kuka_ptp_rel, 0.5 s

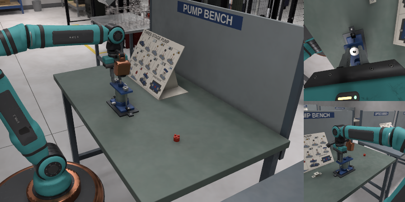R joints 1 -21 117 0 83 96, 444 -8 131, 0 0 -100, 99 -12 0, 24. Camera -152 -1163 694, 51 72 -47, 82 -57 0

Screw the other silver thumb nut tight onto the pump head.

PTP_REL {A1 0.09, A2 0.03, A3 -0.10, A4 -0.07, A5 0.22, A6 58.78}
GRIP(0.0)
